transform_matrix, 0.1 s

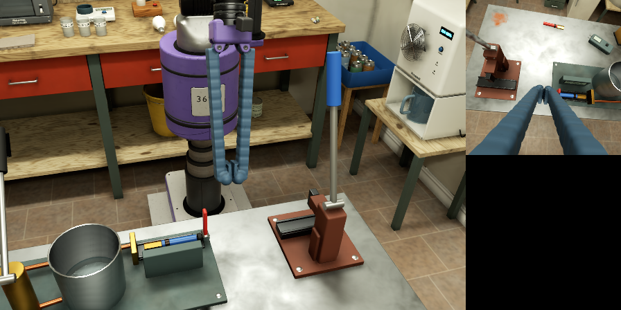R 797 -95 174, 39 -8 -92, -4 -100 8, 0. Camera 1491 -290 755, -77 22 -60, 26 97 2
matrix: 0.919 -0.036 0.393 0.797 -0.003 -0.996 -0.084 -0.095 0.394 0.076 -0.916 0.174; gripper: 0.000

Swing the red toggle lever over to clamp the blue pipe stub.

matrix: 0.919 -0.036 0.393 0.802 -0.003 -0.996 -0.084 -0.097 0.395 0.076 -0.916 0.163
